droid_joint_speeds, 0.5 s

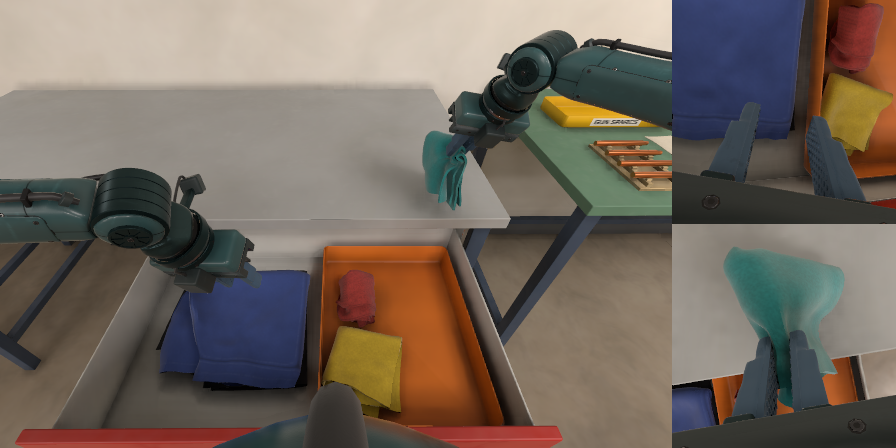R joints 98 41 -98 76 87 -60 39, 651 -228 328, 47 16 -87, 1 -98 -17, 11. L joints 97 54 -107 128 72 -61 70, 411 143 246, 30 -24 -92, -17 -97 19, 36. Torso joints 331. Base. Head 0 43. Camera 112 0 639, 73 0 -68, 0 -100 0

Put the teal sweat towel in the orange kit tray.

[0.17, 0.18, -0.18, 0.87, -0.56, -0.34, 0.66, 0.94, 0.00, 0.00, 0.00, 0.00, 0.00, 0.00, 0.00, 0.67, -0.001, 0.000, 0.000, 0.000, 0.00, 0.00]
